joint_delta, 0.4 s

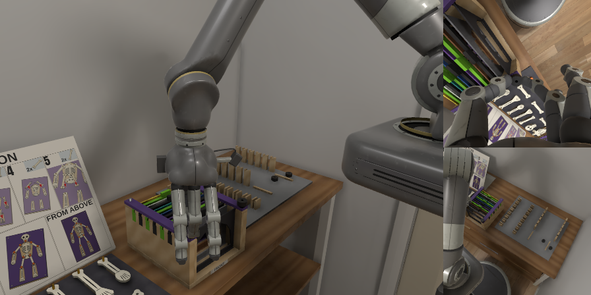R joints -21 40 35 118 -48 38 -80, 348 367 157, -3 2 -100, -88 46 3, 17, tips 0 -23 175, 30 95 176, 0 18 177, -30 94 177. Torso joints 884. Base. Camera -159 740 559, 70 -62 -35, -65 -76 4

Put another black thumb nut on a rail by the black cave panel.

R403462386511626438952485t500517493i500500500m500474488r500500500 B500500500
